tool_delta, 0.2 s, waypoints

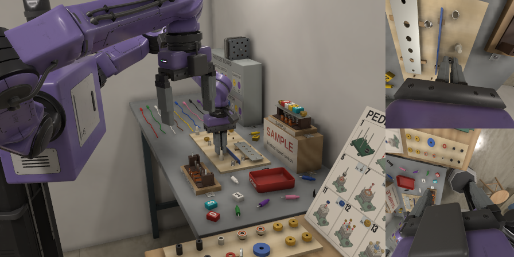R -21 232 722, 1 100 0, -77 0 -64, 94. L 62 516 1176, 0 100 0, -96 0 -28, 10. Base. Camera 545, -2 35 94, 100 6 0

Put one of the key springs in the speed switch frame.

R499500500500499499500 L500500482500500500496 B500500500
